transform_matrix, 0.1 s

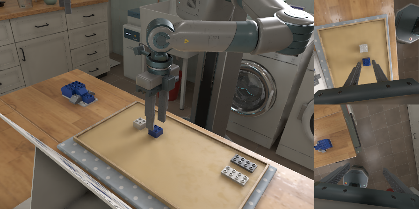R 655 -150 1114, 0 0 -100, 0 -100 0, 128. L 544 531 927, 0 0 -100, -91 -41 0, 43. Base. Camera 848 1099 1390, -40 -75 -53, -89 45 4
right matrix: 1.000 0.000 0.001 0.655 0.000 -1.000 0.002 -0.150 0.001 -0.002 -1.000 1.114; gripper: 0.128
left matrix: 0.405 -0.914 0.002 0.544 -0.914 -0.405 -0.002 0.531 0.003 -0.001 -1.000 0.927; gripper: 0.043
base: 0.000 0.000 0.000

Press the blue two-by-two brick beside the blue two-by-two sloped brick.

right matrix: 1.000 0.000 0.001 0.655 0.000 -1.000 0.002 -0.150 0.001 -0.002 -1.000 1.113
left matrix: 0.405 -0.914 0.002 0.544 -0.914 -0.405 -0.002 0.532 0.003 -0.001 -1.000 0.926
